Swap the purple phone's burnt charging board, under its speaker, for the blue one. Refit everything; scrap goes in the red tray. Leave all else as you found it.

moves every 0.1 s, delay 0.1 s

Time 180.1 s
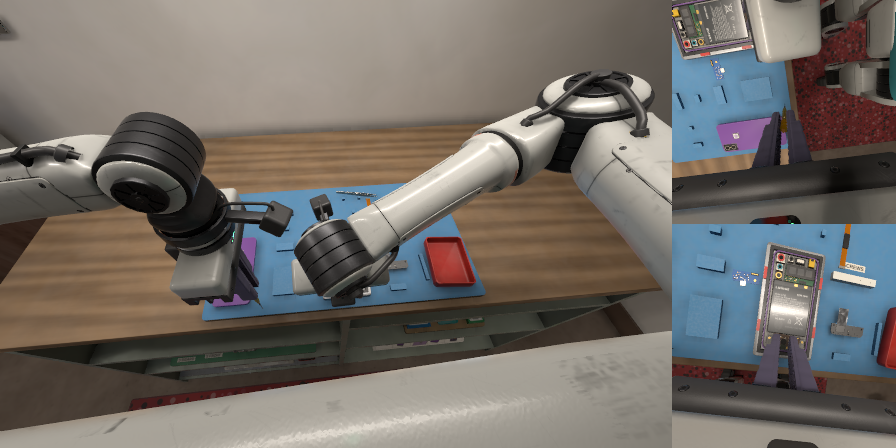C554 R505620299508595530599489509013e566540311 L465602288500600500508500400010e391542277 E492554

R500502501500500500494
hold
hold
hold
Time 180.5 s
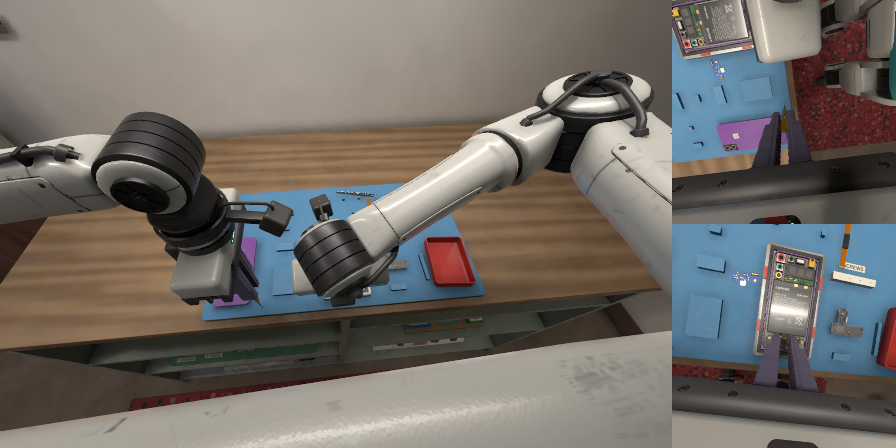C554 R505620299508595530599489509012e566540311 L465602288500600500508500400010e391542277 E492554

hold
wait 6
R500499501
R500495501
R500489501
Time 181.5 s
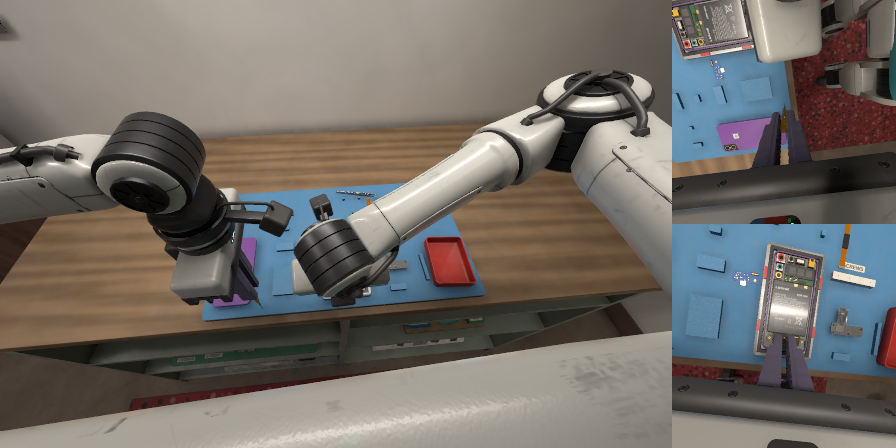C554 R505620299508595530599489509007e566540311 L465602288500600500508500400010e391542277 E492554

R500486500
R500489500
hold
hold
